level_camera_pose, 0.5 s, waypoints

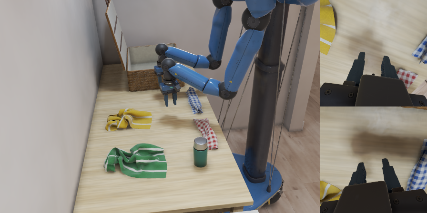R -27 829 1640, 0 100 0, 94 0 35, 36. L 8 830 1407, 1 100 0, 96 -1 28, 36. Base. Camera 926, -3 52 86, 100 6 0
R493707660500600500594500535036 L502707602501600500596499528036 B500500500

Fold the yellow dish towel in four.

R475707651500600500561500579033 L491708593500600500600500496039
